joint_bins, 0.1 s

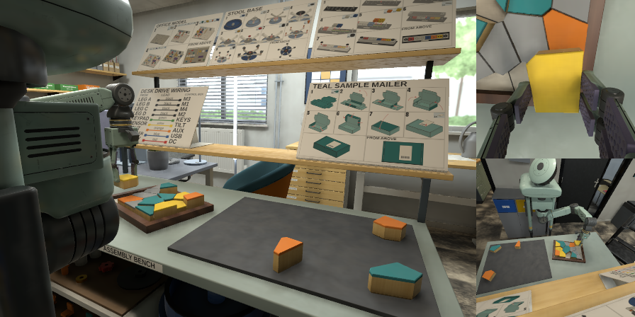R joints -93 107 73 99 70 103 92, 588 310 103, 0 -1 -100, -98 22 0, 52. Torso joints 582. Base. Camera 11 -396 310, 87 45 -18, 46 -89 1

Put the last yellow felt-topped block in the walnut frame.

127 126 130 129 131 127 132 91 128 128 128 128
